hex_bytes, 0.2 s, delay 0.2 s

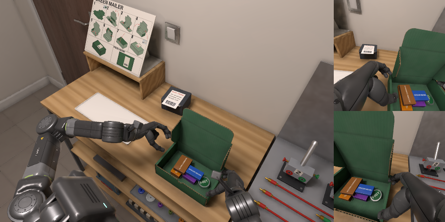R 181 784 380, -41 86 32, 67 4 75, 87, tips 15 -4 124, 24 98 126, 6 97 125, -10 40 66, -21 39 60. L -7 741 533, 67 71 -24, -34 0 -94, 52, tips 15 -13 124, 23 -81 125, 6 -81 125, -10 -40 66, -21 -39 59. Base. Camera 1686, 0 73 69, 100 0 0

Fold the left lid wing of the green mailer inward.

85C7FF77480982381852C8088107F87FC7F47F98008008008008008008008008008FB6E366A7EB70F8F5B5180179F80180086C800800860800800800800800800800800800800
